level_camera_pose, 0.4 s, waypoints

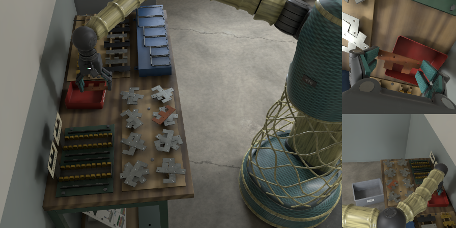R -312 962 1024, 1 100 0, -100 1 -7, 99. Camera 1038, -1 74 67, 100 1 0
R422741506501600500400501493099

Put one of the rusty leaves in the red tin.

R410744516500600499400500501090
